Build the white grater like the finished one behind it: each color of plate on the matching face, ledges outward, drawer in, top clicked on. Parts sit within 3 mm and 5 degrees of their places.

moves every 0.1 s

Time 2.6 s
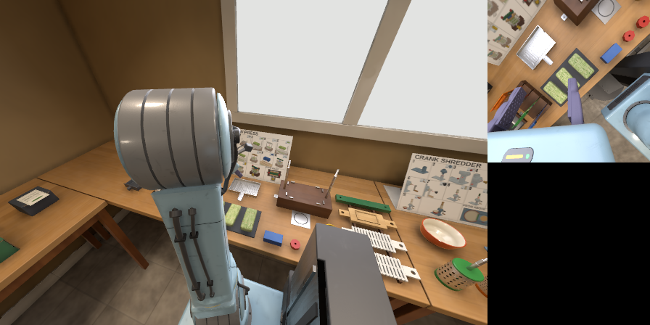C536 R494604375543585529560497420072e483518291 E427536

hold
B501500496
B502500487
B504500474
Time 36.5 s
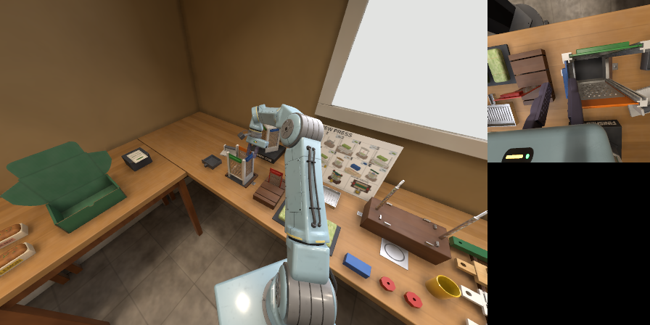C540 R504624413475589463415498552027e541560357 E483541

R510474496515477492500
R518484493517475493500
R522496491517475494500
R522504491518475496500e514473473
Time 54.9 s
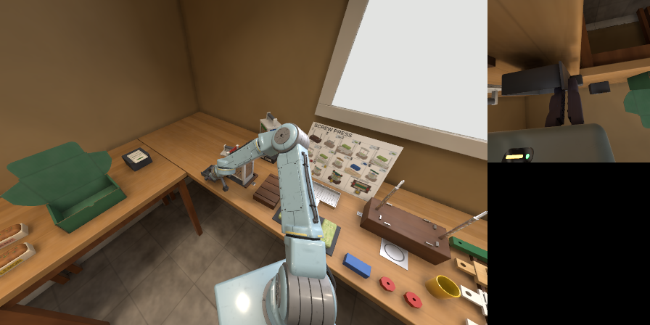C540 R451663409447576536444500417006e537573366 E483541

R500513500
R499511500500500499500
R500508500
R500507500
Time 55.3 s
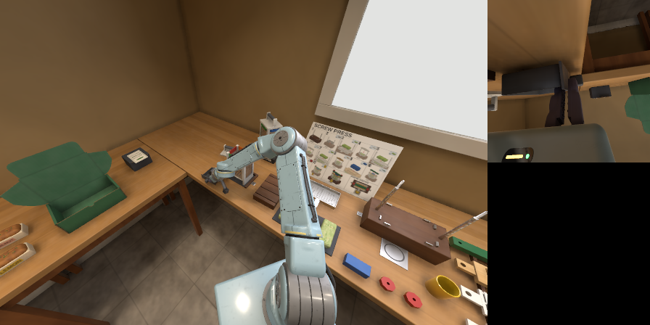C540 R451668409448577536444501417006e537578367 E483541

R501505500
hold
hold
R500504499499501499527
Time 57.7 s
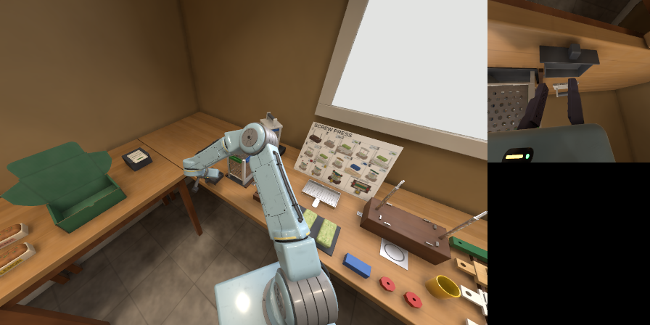C540 R448657408511583555402500520033e508570360 E483541

R492504500498528501500
R490505501498526501500
R485505501499517500500
R484506501500509500500
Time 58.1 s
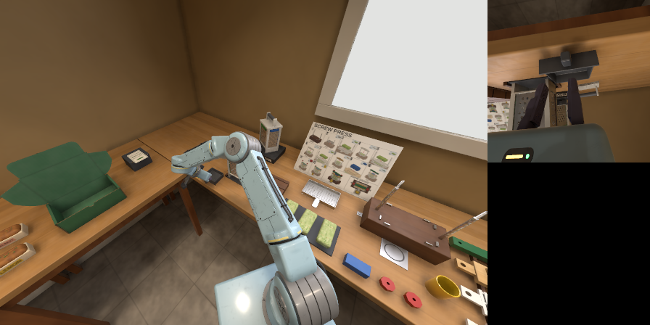C540 R444659408529585545416500554033e496577360 E483541

R491504501
hold
hold
R500502501
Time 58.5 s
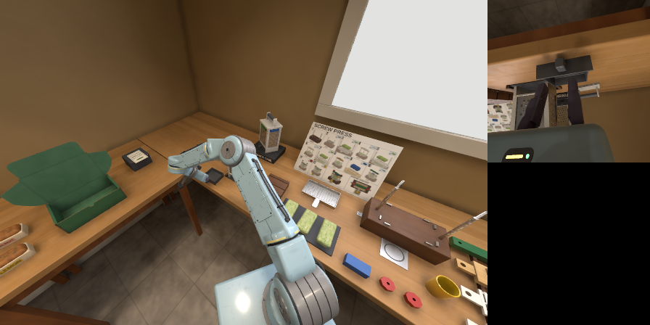C540 R441660408530585544417500556033e494579359 E483541

R502512503500500501500
R504521505
R505522505
R504517503
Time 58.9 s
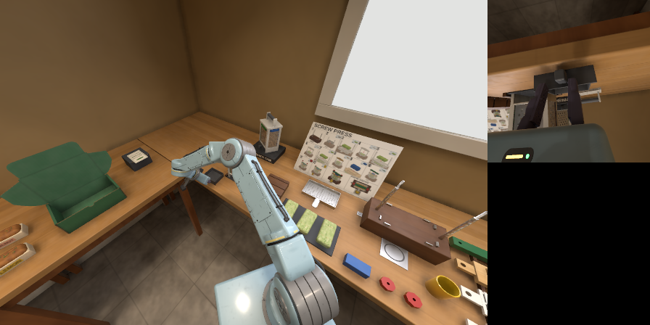C540 R443667410529585544417499556033e494584361 E483541

R504512500e504509505
R504509499
R503505499
hold
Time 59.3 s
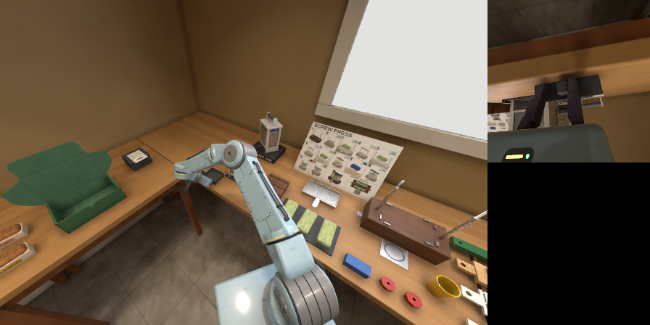C540 R444671410529585544417499556033e495586363 E483541

hold
hold
R500500500500501500467
hold
hold
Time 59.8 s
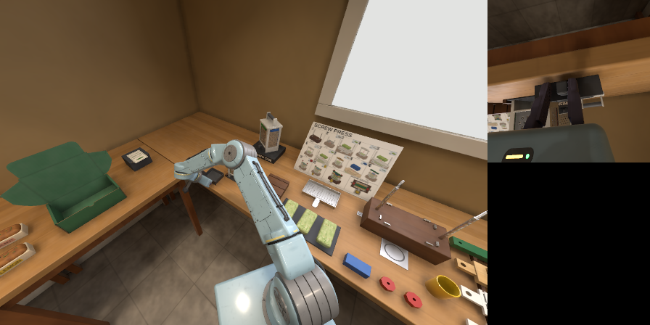C540 R444671410529585544418499557021e495586363 E483541

hold
hold
hold
R500496500
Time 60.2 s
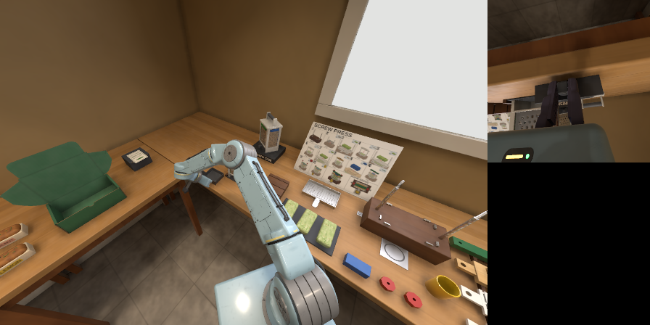C540 R444671410530585544418499557015e495586363 E483541

R500489500
R500482500
R501478499
R508478494499502500500
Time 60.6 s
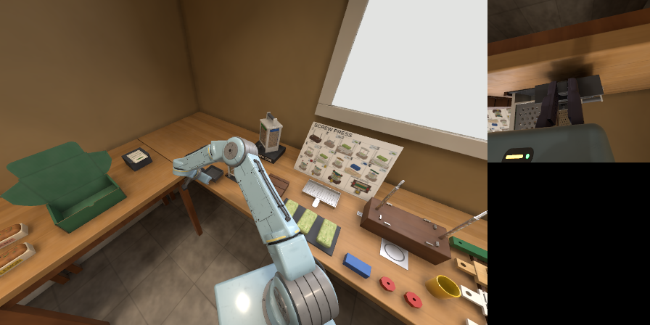C540 R444664410529585544418499557015e496582361 E483541

R519479485499504500500
R528484476499506501500
R534487471499507501500e529474497
R536490470499507500500
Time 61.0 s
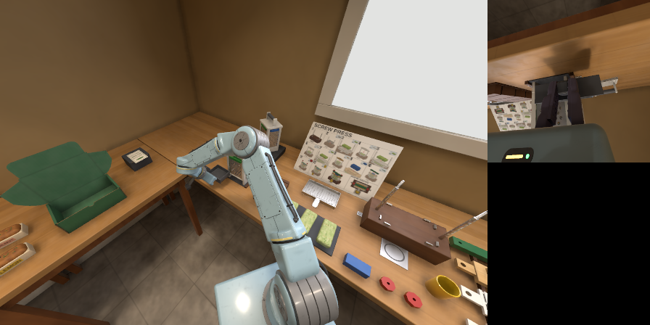C540 R456657401532586540422499563015e506570359 E483541

R535491471498507500500
R530492474499505500500
R525494479499503500500
R516497486
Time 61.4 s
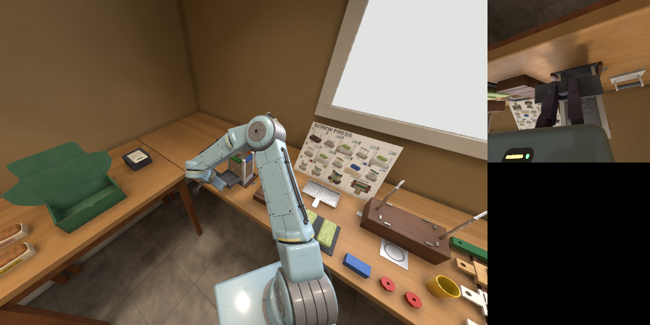C540 R469653390534586537427500569015e516561356 E483541

hold
R501500499500500500500
hold
hold
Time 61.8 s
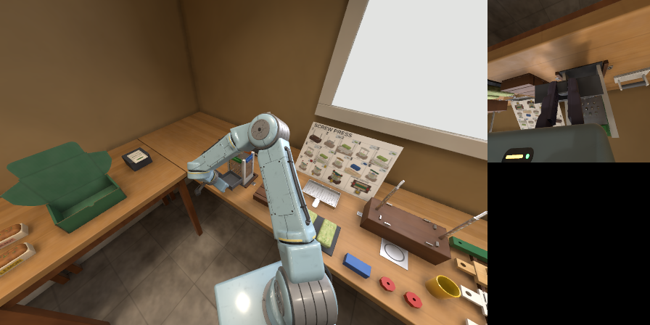C540 R471653388534587536427500569015e517560356 E483541

R496510503e497511507
R492521507
R490525508501500500500
R492523507
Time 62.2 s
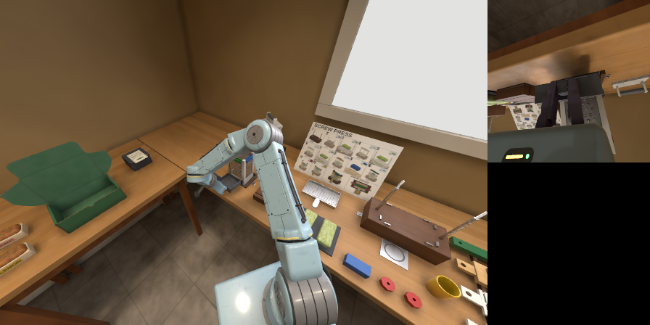C540 R467662391534586537427500569015e514566359 E483541

R497520505
R501516505
R503510505
R504506505
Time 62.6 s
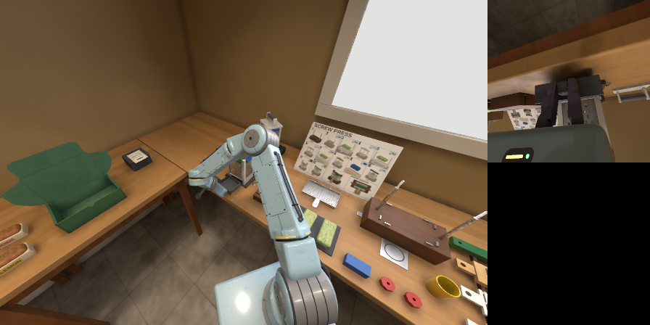C540 R468668393534586537427499569015e512572362 E483541

R503505504
R502505502
R503504504
R504501506
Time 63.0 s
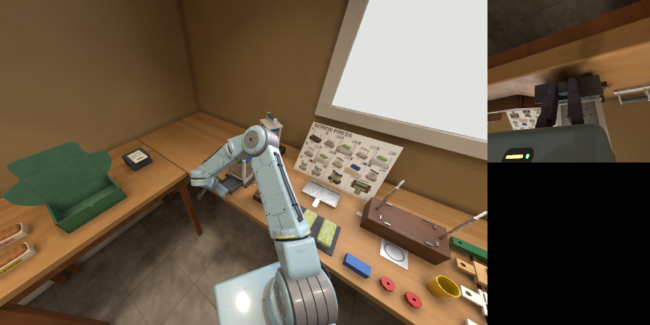C540 R469670395535586537427499569015e512573363 E483541

R501501507
R497501507500499501500
R499501505500498501500
R504500504500497501500
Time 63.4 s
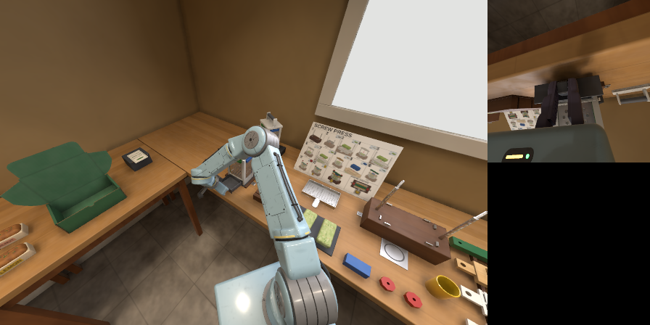C540 R469670397534586538427499568015e512573363 E483541

R508500504500494501500
R509500502500493501500e514498502
R506500500
R503501500
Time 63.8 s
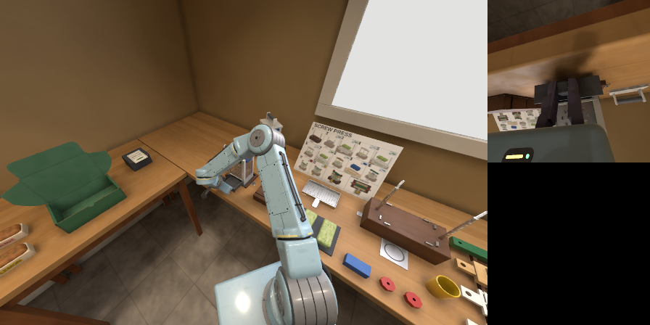C540 R472670398531586540422499563015e517572363 E483541

hold
R500501500499500500500
hold
hold
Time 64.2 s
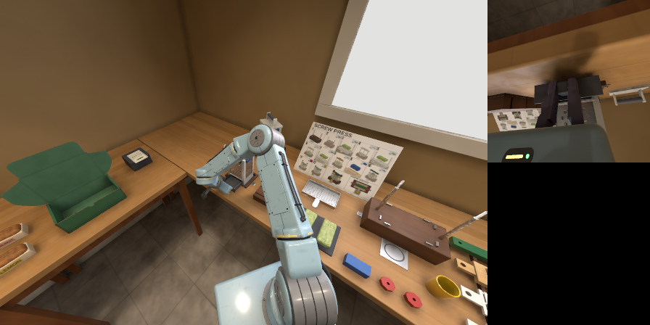C540 R472670398531586540422499563015e517573364 E483541

R508501507501498500500
R516501514501497500500
R519500520501498500500
R519500522
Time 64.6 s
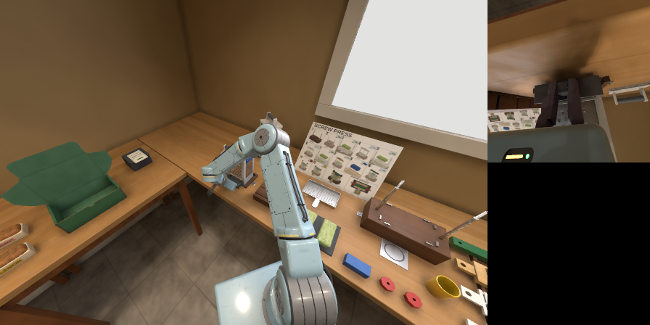C540 R478670404530586542420499560015e521572364 E483541

R517500520
R513500516500501499500
R510500512
R507500509
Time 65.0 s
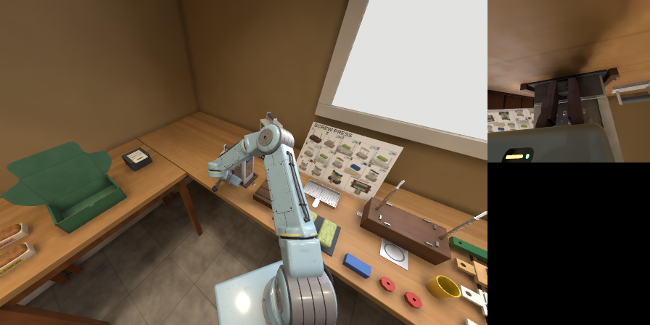C540 R483670411530585542420499559015e524573365 E483541

R505500505
R502500502501500500500
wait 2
R503500503
R504500504
hold
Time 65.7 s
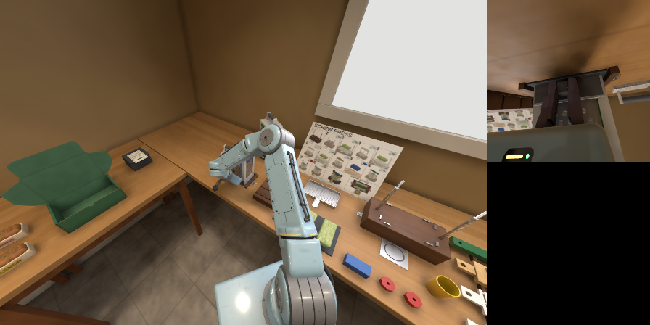C540 R484670412530586542420499560015e525573365 E483541

hold
R504500504500500500523
hold
R504501504501500499500
hold
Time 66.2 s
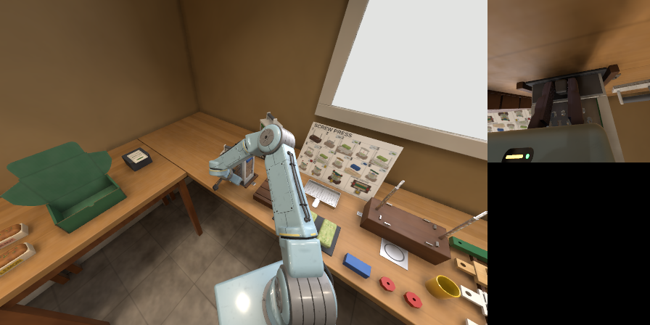C540 R484670412530586542420499560028e525573365 E483541

hold
hold
hold
R501501502
R497499500500500500500
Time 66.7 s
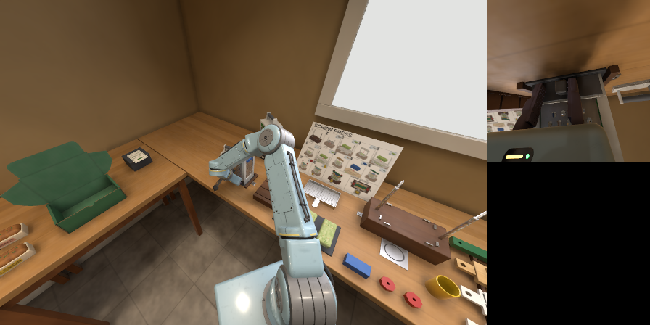C540 R484670412531585542420499560038e525573365 E483541

R491492494e498497498
R487482487498502501500
R489467486495507505500
R494455490491512508500
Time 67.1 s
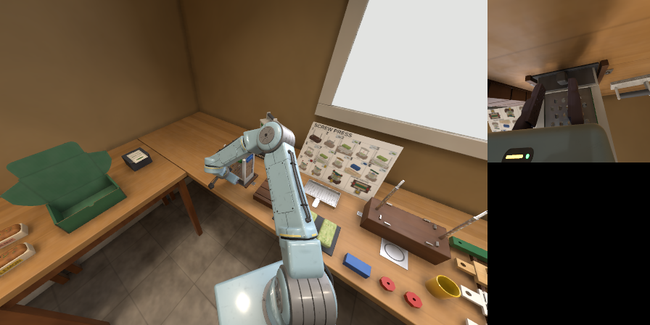C540 R480662408530588538423499564038e525569363 E483541

R497450494488516511500e520480489
R497449496487518514500e523485492
R498450499487520516500e524488493
R498451501488521518500e523491494
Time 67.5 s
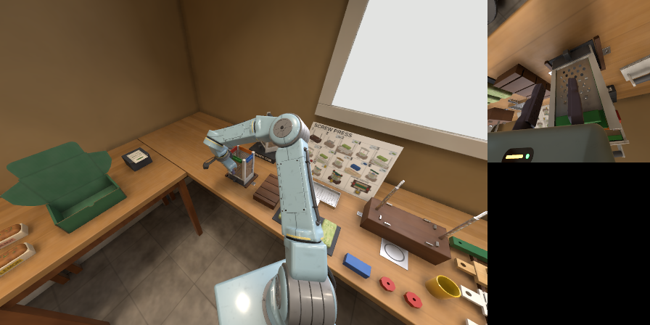C540 R478640406518597514443499582038e534561358 E483541

R500456509489521519500e524498497
R503462519491521520500
R506473530492522521500
R508483537494522522500
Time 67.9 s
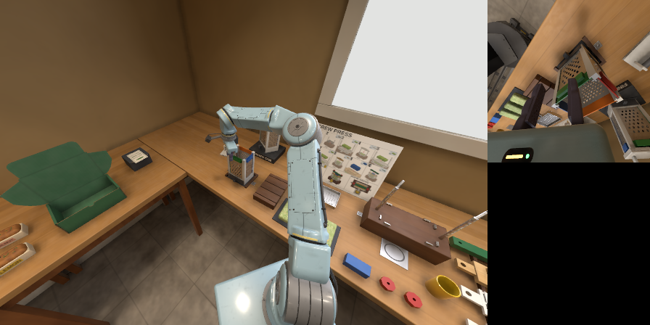C540 R479623414490599498472499596038e543562359 E483541

R509493542496522522500
R509497544498522522500e523531514
R509499545500521523500
R511500546502521523500
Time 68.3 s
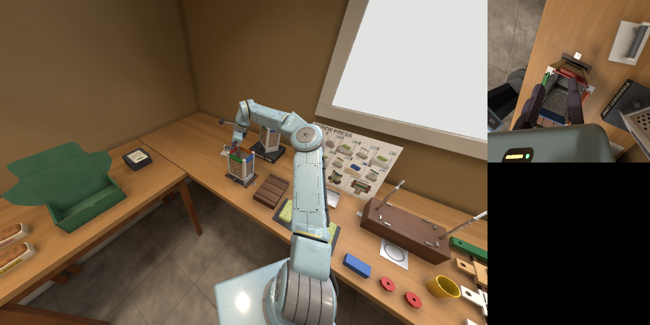C540 R483620432457590503505499600038e553575364 E483541

R511499547504522522500
R512499550505522521500
R513500553507521521500
R514502553508520519500e508535508
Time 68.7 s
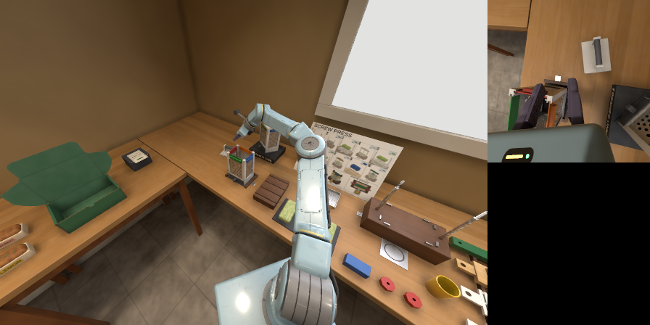C540 R489619454435572526536500593038e559587368 E483541

R514512549509518517500
R512524543509516514500
R508537531507512510500
R503545516505507507500
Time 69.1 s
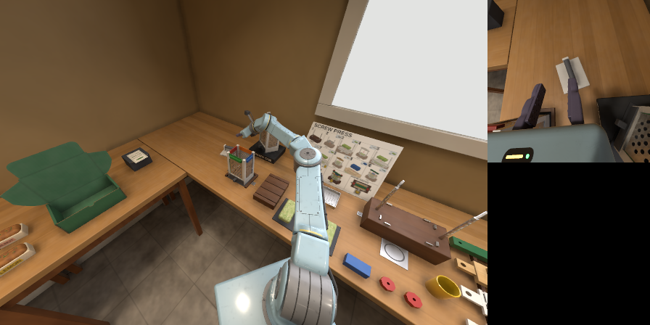C540 R494628472431553548557500582038e560603371 E483541

R501550507503504503500
R500549502e503533502
R499541499
R500530500
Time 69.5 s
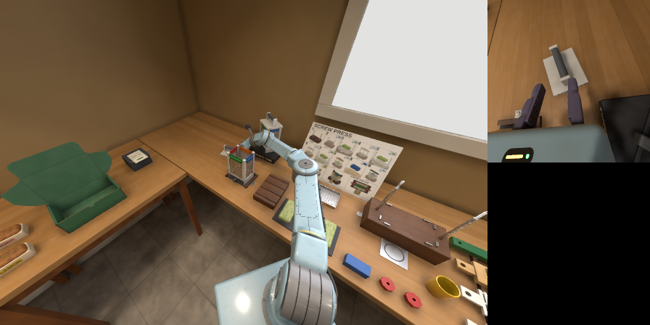C540 R494649474431550552560500580038e562617372 E483541

R500515500
hold
hold
hold
hold
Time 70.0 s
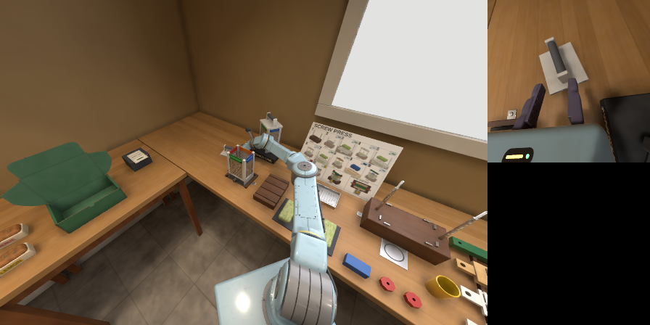C540 R494653474431550552560500580038e561619372 E483541

Re500497501
hold
hold
R500501500
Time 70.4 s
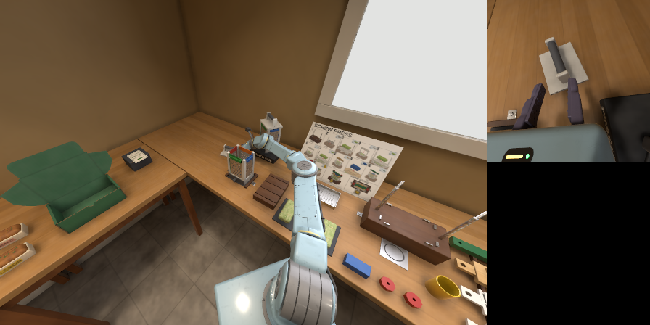C540 R494653474431550552560500580038e561618372 E483541

hold
hold
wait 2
R501500500
hold
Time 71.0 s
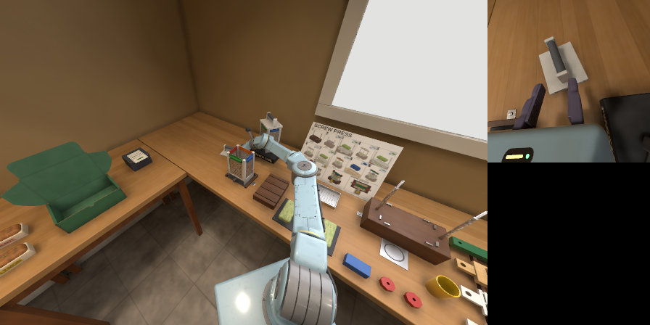C540 R495653474431550552560500580038e561619372 E483541

hold
hold
Re476447502
hold
R505497504501502500500
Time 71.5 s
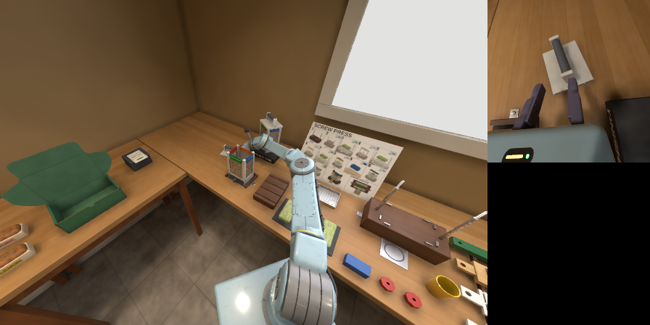C540 R492654472429551549557501582038e559613373 E483541

hold
R510495506
hold
R499501500
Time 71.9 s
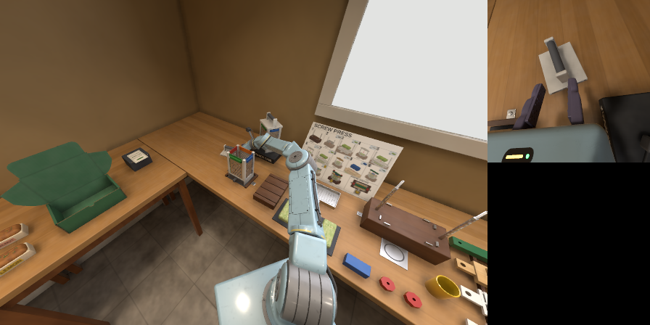C540 R495653474431550552560499580038e556605373 E483541

R495509503
R489520508500500501500
R486523512
R485516512
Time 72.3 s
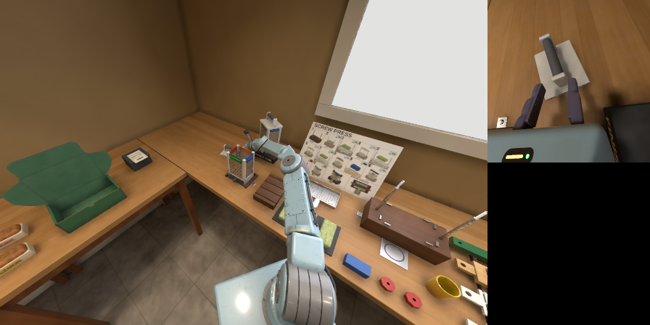C540 R491660477430550552560500580038e549613375 E483541

R487510508
R489507504
R494503502
hold
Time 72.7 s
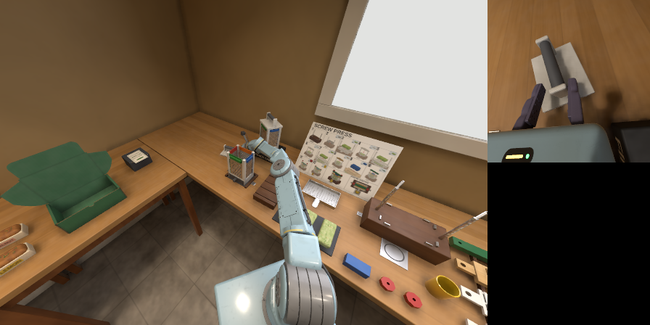C540 R486663479430549552560500580038e542618376 E483541

R500501500
hold
R500500500500500501462
hold
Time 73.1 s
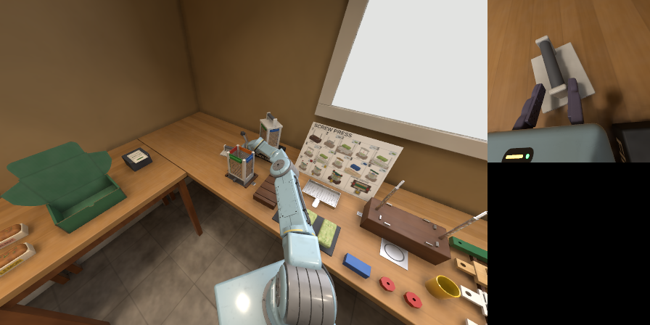C540 R486663479430549552560501580037e542619376 E483541

hold
hold
hold
hold
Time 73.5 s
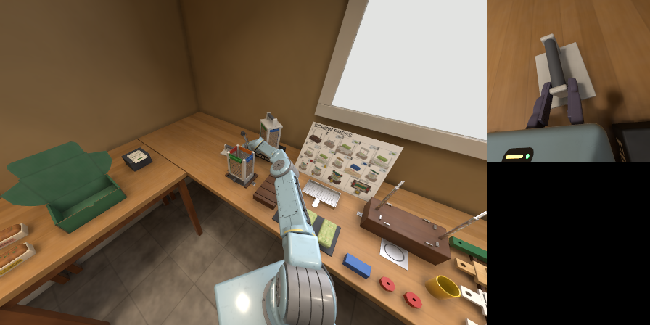C540 R486663479430549552560501580024e542619376 E483541

hold
R502496498
R506491496
R514490491500501500500
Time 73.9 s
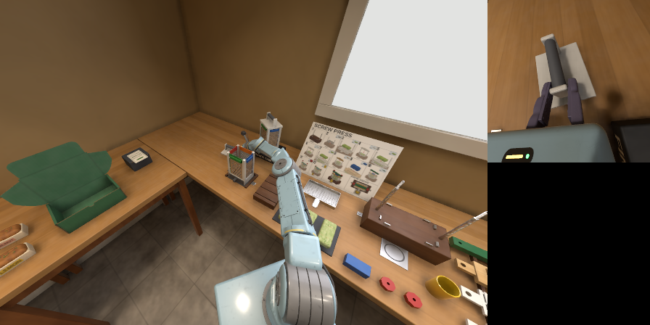C540 R487661478430549552560501580024e545616375 E483541

R521494484
R525497480500501500500
R527499479
R527500480499501500500
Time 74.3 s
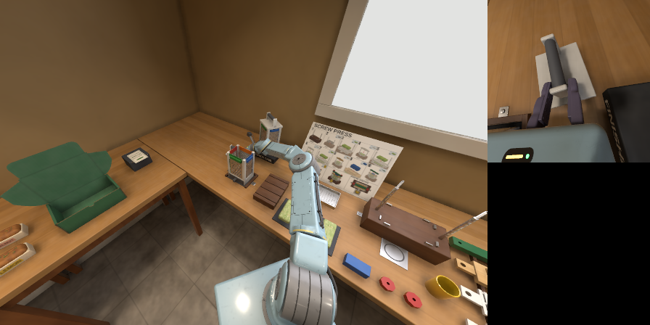C540 R498660471431549553562500579024e562608372 E483541

R527500481499502501500
R526500480500502501500
R527500480
R524501482500501500500
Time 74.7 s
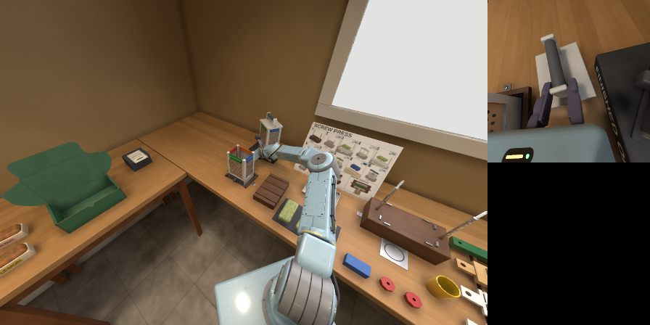C540 R509660462432549555563501577024e576603365 E483541

R521504484
R514507489
R508509494
R503507497
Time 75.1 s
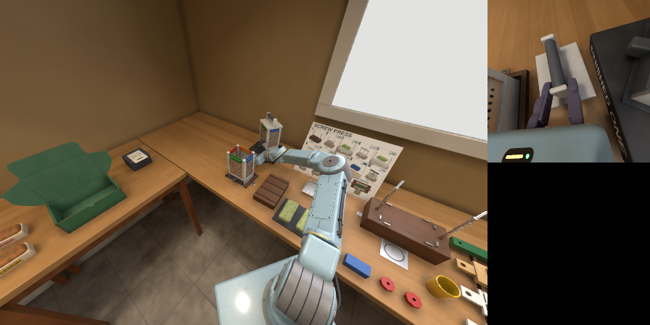C540 R516662457433549556564501577024e584604362 E483541

hold
hold
hold
R500500500500500500511
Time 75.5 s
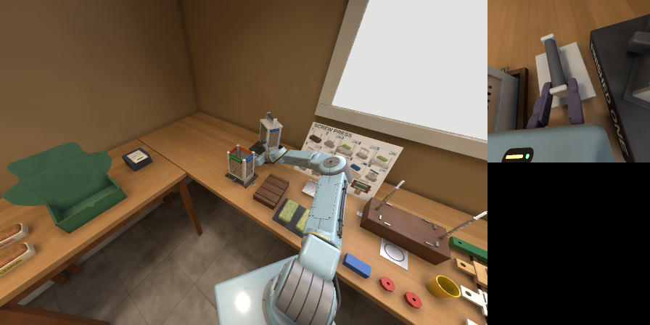C540 R516663457433549556564500577024e584604362 E483541

hold
hold
R500500500
R502497500
